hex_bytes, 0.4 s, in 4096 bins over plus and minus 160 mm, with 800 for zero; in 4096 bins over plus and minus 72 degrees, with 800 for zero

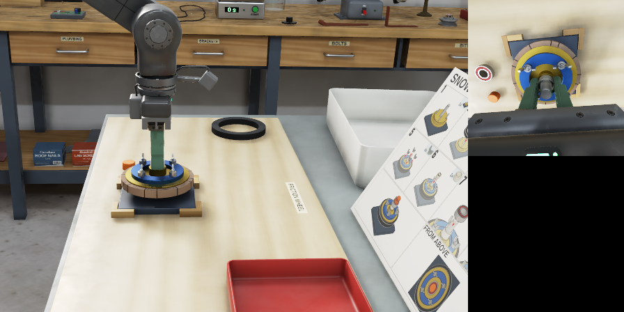R -118 412 1010, 0 100 0, 9 0 -100, 24. Base. Camera 500, 1 37 93, 100 -4 0

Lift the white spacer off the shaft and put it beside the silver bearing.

80180077D800800800FE0800800800
